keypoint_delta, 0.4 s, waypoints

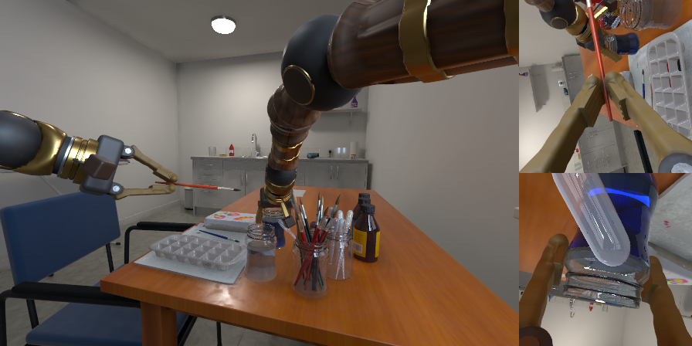R 43 207 660, -4 75 66, -100 0 -6, 72. L -168 65 414, 74 35 58, -10 90 -42, 2. Camera 286, 0 11 99, 100 -1 0

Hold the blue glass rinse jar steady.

R493462497487502499506501497 L487468498496507500502514491
